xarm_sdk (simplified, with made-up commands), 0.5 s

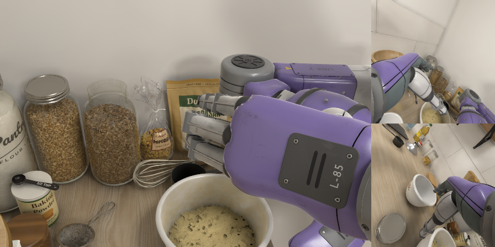R 370 45 1085, 38 -12 -92, 75 63 23, 96, tips 15 -12 123, 21 106 124, 4 106 125, -13 107 122. L 443 50 1380, -21 -82 -54, -94 31 -12, 96, tips 15 12 123, 21 -106 124, 4 -106 125, -13 -107 122. Camera 557 304 1583, -12 -78 -61, -99 14 2
right.set_servo_cartesian([370.1, 45.0, 1085.4, 166.2, 19.0, 125.4])
right.set_gripper_position(850)
right.move_thumb(15.0, -12.1, 123.1)
right.move_index(21.1, 105.7, 124.2)
right.move_middle(4.0, 106.4, 125.3)
right.move_ring(-12.5, 106.7, 121.6)
left.set_servo_cartesian([442.5, 50.3, 1380.4, -167.8, -56.7, -118.8])
left.set_gripper_position(850)
left.move_thumb(15.0, 12.0, 123.1)
left.move_index(21.1, -105.6, 124.2)
left.move_middle(3.9, -106.2, 125.3)
left.move_ring(-12.6, -106.9, 121.5)

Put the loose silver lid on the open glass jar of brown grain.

right.set_servo_cartesian([355.3, 33.4, 985.0, 179.2, 33.8, 137.6])
right.move_thumb(14.9, -12.0, 123.1)
right.move_index(21.1, 105.6, 124.3)
right.move_middle(3.9, 106.3, 125.3)
right.move_ring(-12.6, 106.7, 121.6)
left.set_servo_cartesian([442.6, 50.2, 1381.2, -167.6, -56.7, -118.9])
